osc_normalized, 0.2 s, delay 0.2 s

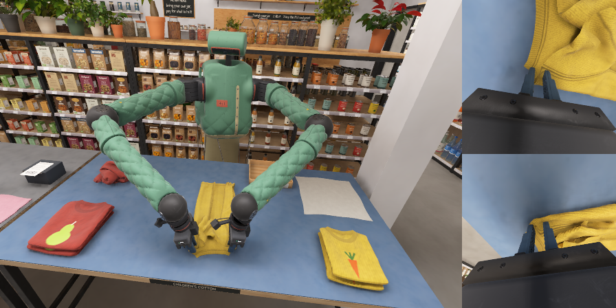R 879 -235 17, -2 26 -96, -99 11 5, 18. L 893 -95 16, -7 -15 -99, -99 11 5, 18. Base. Camera 1421 -214 711, -86 16 -49, 16 99 5

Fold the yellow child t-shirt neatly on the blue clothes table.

[-0.015, 0.002, 0.000, 0.000, 0.000, 0.000, 0.81, -0.016, 0.004, -0.003, 0.002, 0.003, 0.000, 0.81, 0.000, 0.000, 0.000]
